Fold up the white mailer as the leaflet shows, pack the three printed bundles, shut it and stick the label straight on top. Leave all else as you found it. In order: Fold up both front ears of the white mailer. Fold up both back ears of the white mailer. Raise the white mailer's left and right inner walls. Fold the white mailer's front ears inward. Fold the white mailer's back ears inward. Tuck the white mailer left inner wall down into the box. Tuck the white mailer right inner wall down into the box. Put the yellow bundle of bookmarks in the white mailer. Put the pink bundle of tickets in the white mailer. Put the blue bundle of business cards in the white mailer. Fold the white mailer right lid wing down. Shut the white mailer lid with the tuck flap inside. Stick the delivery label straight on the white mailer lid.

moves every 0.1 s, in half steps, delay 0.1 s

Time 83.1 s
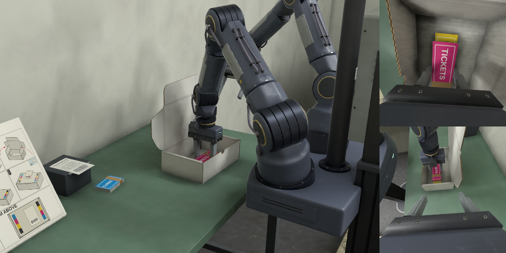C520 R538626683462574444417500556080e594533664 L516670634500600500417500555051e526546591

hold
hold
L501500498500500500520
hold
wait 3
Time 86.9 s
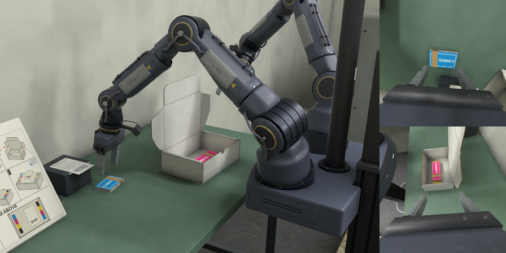C520 R538626683463574444417500556080e594533664 L439660595488599505464500407071e503550573

hold
L507512499500502500539
L512528496
L510536496
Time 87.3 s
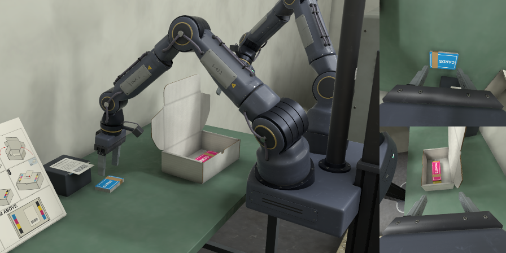C520 R538626683462574444417500556080e594533664 L440664595488599505463500407071e502551573

L505536498
L503536499
L501534498
L501522498
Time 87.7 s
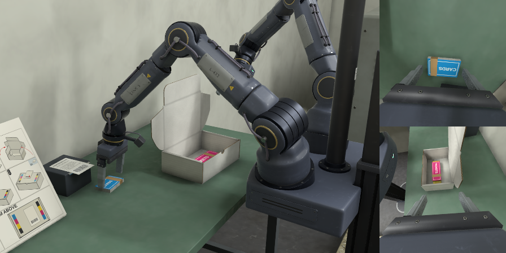C520 R538626683463574444417500556080e594533664 L440671594488599505463500407110e499556575

hold
hold
hold
L501504498499500502469
L501508498
